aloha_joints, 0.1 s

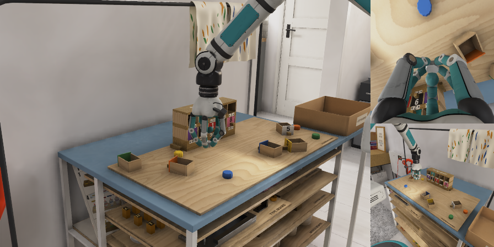R joints -7 43 96 2 42 5, 621 71 85, -1 2 -100, 100 1 -1, 25, tips 0 -20 146, 20 -6 147, 13 16 147, 12 -17 93, -19 -7 147. Torso joints 655. Base. Camera 83 1043 487, 51 -80 -30, -84 -54 1
[-0.116, 0.747, 1.670, 0.026, 0.732, 0.087, 0.16, 0.000, -0.020, 0.146, 0.020, -0.006, 0.147, 0.013, 0.016, 0.147, 0.012, -0.017, 0.093, -0.019, -0.007, 0.147, 0.655, 0.000, 0.000, 0.000]

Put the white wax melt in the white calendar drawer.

[-0.004, 0.709, 1.735, 0.026, 0.719, 0.010, 0.07, 0.000, -0.018, 0.145, 0.019, -0.005, 0.146, 0.001, 0.005, 0.139, 0.012, -0.017, 0.093, -0.004, 0.000, 0.139, 0.655, 0.000, 0.000, 0.000]
